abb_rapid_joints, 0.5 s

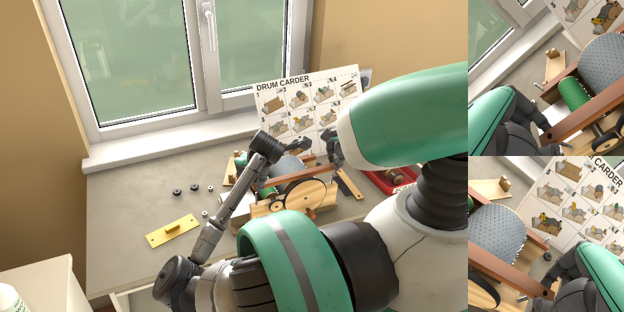R joints 72 57 -73 123 46 -81 67, 476 -165 1014, -1 -1 -100, 100 -5 0, 4, tips 15 35 124, 15 62 125, 7 45 63, -10 43 55, -22 42 51. L joints 42 25 -42 118 20 -102 47, 475 72 1013, 0 1 -100, -100 1 0, 5, tips 15 -32 124, 16 -59 126, 7 -45 63, -10 -43 56, -22 -41 51. Torso joints 319. Base. Camera -215 331 1655, 77 -22 -59, -31 -95 -5
T_ROB_R: MoveAbsJ [71.8,57.3,-72.6,122.7,46.2,-80.8,66.8], vmax, fine, tool0;
T_ROB_R: g_MoveTo 4.0;
T_ROB_R: Set_thumb [15.3,34.5,124.0];
T_ROB_R: Set_index [15.4,61.7,124.9];
T_ROB_R: Set_middle [7.0,45.3,62.6];
T_ROB_R: Set_ring [-10.0,42.6,55.5];
T_ROB_R: Set_little [-21.9,41.9,50.6];
T_ROB_L: MoveAbsJ [42.3,24.6,-42.3,117.7,19.9,-101.7,47.4], vmax, fine, tool0;
T_ROB_L: g_MoveTo 5.1;
T_ROB_L: Set_thumb [15.2,-32.0,123.7];
T_ROB_L: Set_index [15.8,-59.1,125.5];
T_ROB_L: Set_middle [6.7,-45.1,62.5];
T_ROB_L: Set_ring [-10.1,-43.3,55.9];
T_ROB_L: Set_little [-21.8,-41.4,51.2];
Set_torso [319.4];
Set_base [0.0,0.0,0.0];

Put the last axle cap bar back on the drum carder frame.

T_ROB_R: MoveAbsJ [71.0,57.4,-73.0,122.6,45.2,-80.1,67.1], vmax, fine, tool0;
T_ROB_R: g_MoveTo 0.0;
T_ROB_R: Set_thumb [17.8,52.6,117.2];
T_ROB_R: Set_index [18.4,42.8,117.9];
T_ROB_R: Set_middle [6.9,45.3,62.5];
T_ROB_R: Set_ring [-10.5,42.1,55.8];
T_ROB_R: Set_little [-21.5,41.9,50.5];
T_ROB_L: MoveAbsJ [41.4,24.9,-42.8,117.3,19.2,-100.4,47.6], vmax, fine, tool0;
T_ROB_L: g_MoveTo 0.0;
T_ROB_L: Set_thumb [16.6,-50.1,117.7];
T_ROB_L: Set_index [19.7,-39.6,117.5];
T_ROB_L: Set_middle [6.6,-45.1,62.5];
T_ROB_L: Set_ring [-10.2,-43.6,55.6];
T_ROB_L: Set_little [-21.4,-41.4,51.2];
